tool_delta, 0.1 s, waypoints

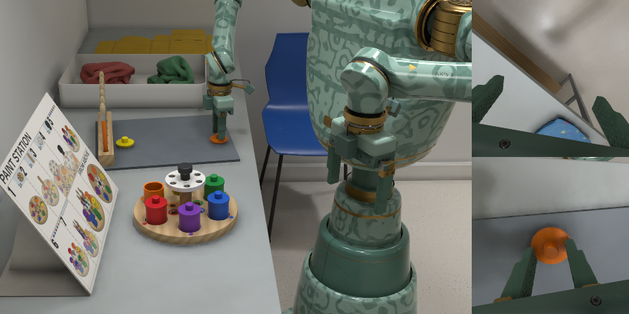R -37 805 1766, -2 100 -1, 32 0 -95, 36. L 215 571 1014, -1 100 0, 54 0 -84, 110. Base. Camera 843, 1 45 89, 100 -1 0

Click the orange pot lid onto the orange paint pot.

R500501504500500500500 L500500501500501500500 B500500500
